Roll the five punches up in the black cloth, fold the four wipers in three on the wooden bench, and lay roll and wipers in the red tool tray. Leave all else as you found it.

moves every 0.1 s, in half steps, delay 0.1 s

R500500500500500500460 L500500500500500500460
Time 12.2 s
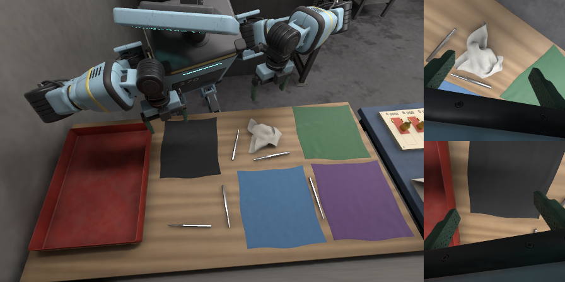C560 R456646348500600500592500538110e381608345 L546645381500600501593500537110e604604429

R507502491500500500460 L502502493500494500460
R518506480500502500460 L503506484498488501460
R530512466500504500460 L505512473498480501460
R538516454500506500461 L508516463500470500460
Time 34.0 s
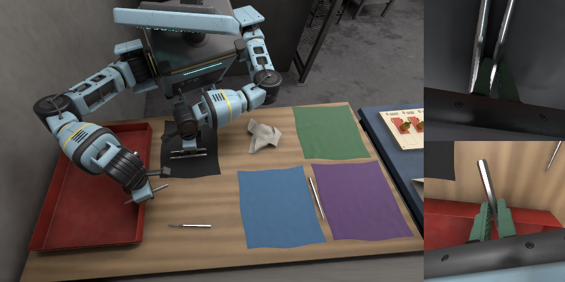C560 R440668295500600500541500409011e379618342 L472688345500600500493500600011e542633378

L500500500500500500504
hold
hold
hold
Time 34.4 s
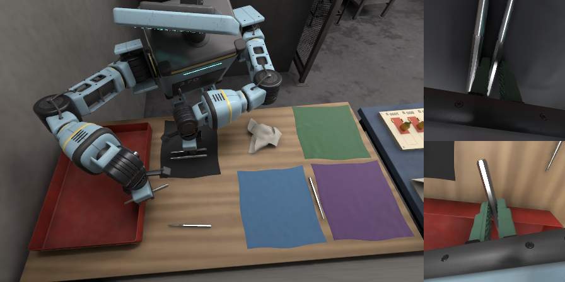C560 R440668295500600500541500409011e379618342 L472688345500600500493500600015e542633378

hold
hold
hold
L500476500
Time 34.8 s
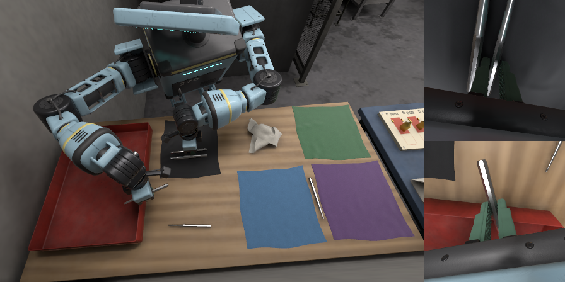C560 R440668295500600500541500409011e379618342 L472688345500600500493500600015e542633378

L500450500
L504426500500498500500
L516416498500496500500
L545430490500488500500
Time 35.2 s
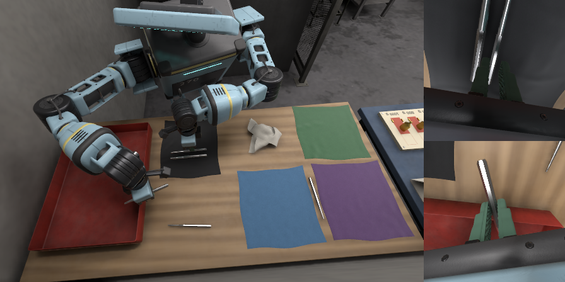C560 R440668295500600500541500409011e379618342 L473678345500600500492500600015e542628378

L575458483500478500500
L593480481500474500500
L597492481500472500500
L597498481502472499500
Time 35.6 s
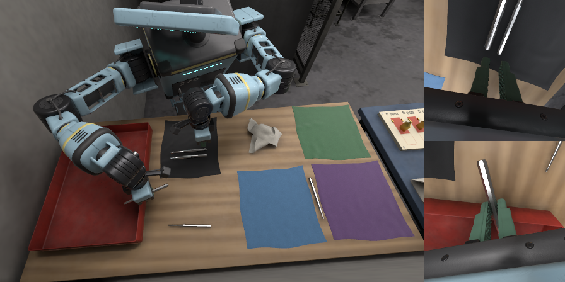C560 R440668295500600500541500409011e379618342 L487667342500600499479500598015e553623381

R501500504 L597498479502472499500
R511500517500504500500 L597498479500472500500
R523500534500508500500 L599498479500472500500
R537500555500512500500 L599498480500472500500
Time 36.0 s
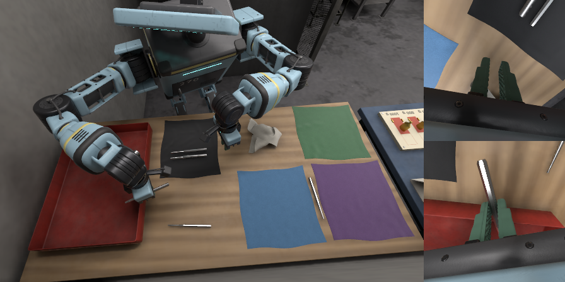C560 R441668297500600500540500408011e379618342 L508667338500600500458500591015e568624386

R548500567500516500500 L597496481500472500500
R550500573500518500500e514486497 L597496481499472498500
R550502573502518499500e518484496 L597498479499474498500e539494526
R550502573502516499500e521484494 L599496479500472500500
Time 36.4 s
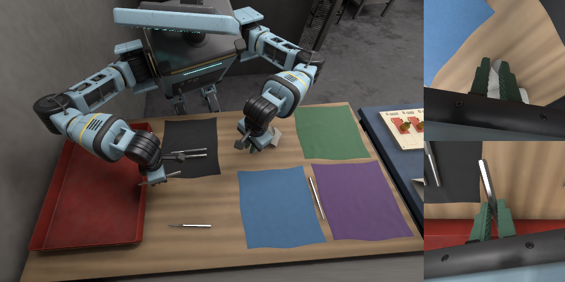C560 R451668311500600500529500404011e381616342 L530666333500600500440500580015e579624392

R550502573502516499500 L597496479500472500500
R550502573500518500500 L587498483500476500500
R550502573500518500500 L575498485500480500500
R550508571500516500500 L560498489499484498500
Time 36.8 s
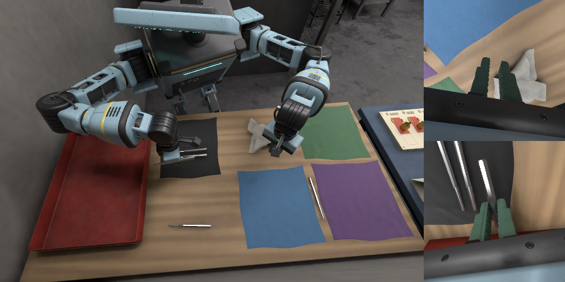C560 R462669327500600500517500401011e386613340 L551665329499600500425499566015e585624397

R548516566502512499500e543484490 L541500491499488498500
R533536548502506499500 L521500494500492500500
R518550525
R506548511
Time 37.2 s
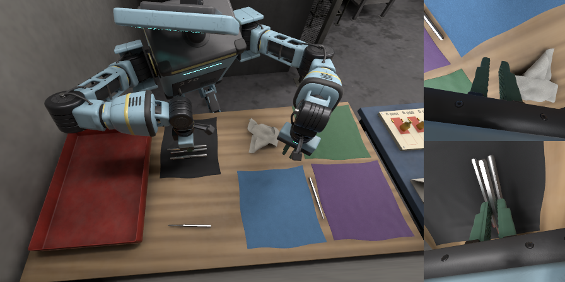C560 R471673340499600500508500400011e395611338 L561665327500600500419500558015e587624398

R501538502
R500520500 L500498500
hold
hold
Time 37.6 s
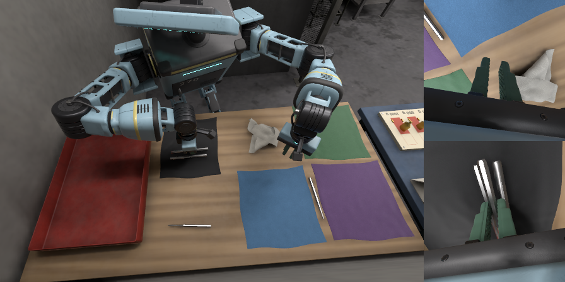C560 R472681341500600500508500400011e397615336 L561665327500600500419500558015e587624398

R500500500
R500502500
R496512500
R491520499
R493516498
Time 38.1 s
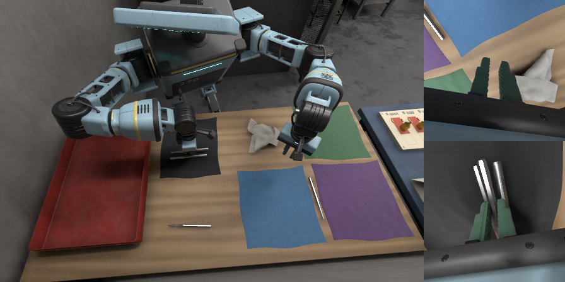C560 R472683341500600500508500400011e397616336 L561665327500600500419500558015e587624398

hold
hold
hold
R500500500500500500510
